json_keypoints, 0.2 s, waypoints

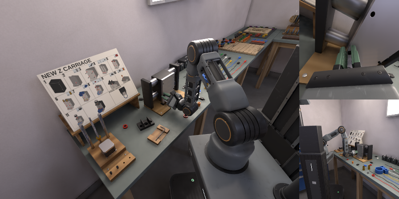R 238 -445 83, 67 -75 0, -61 -55 57, 14. Base. Camera 337 301 637, 0 -80 -61, -100 6 -8
{"arm": {"points": [157.6, -355.1, 83.5, 248.1, -435.2, 73.6, 227.2, -453.9, 93.2]}, "base": [0.0, 0.0, 0.000]}

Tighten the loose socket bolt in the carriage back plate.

{"arm": {"points": [157.4, -355.3, 83.1, 243.3, -439.5, 68.1, 231.5, -450.0, 98.4]}, "base": [-0.1, 0.0, -0.001]}
